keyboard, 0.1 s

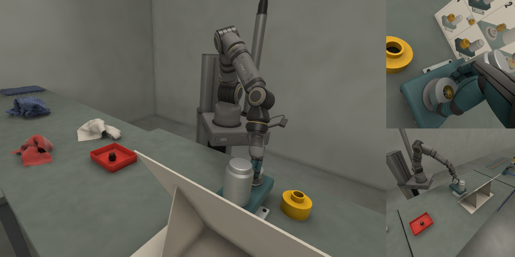R 200 350 528, 5 98 17, -30 17 -94, 49, tips 13 7 105, 18 68 105, 4 68 105. Base. Camera 1308, 1 38 92, 100 -3 0

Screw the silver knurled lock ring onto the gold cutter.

> k2 e2 j1 x14
